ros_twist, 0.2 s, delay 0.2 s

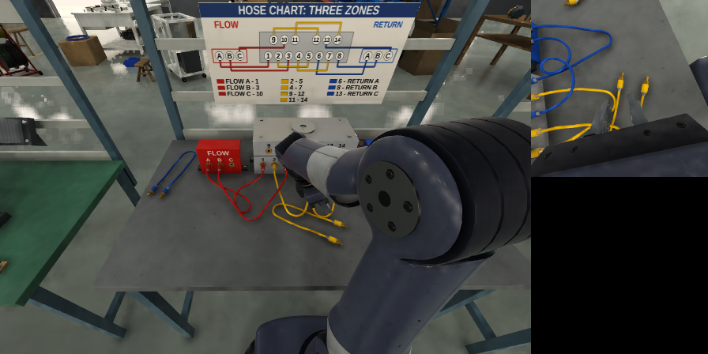R 415 -24 99, 0 -50 -86, -100 1 0, 32. Base. Head 0 44. Camera 23 154 585, 72 0 -69, 0 -100 0

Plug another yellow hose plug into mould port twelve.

twist: {linear: {x: -0.097, y: -0.039, z: -0.046}, angular: {x: 0.00, y: 0.00, z: -0.74}}
gripper: {position: 0.032}
cmd_vel: {linear: {x: 0.000, y: 0.000}, angular: {z: 0.00}}
head: {pan: 0.00, tilt: 0.00}
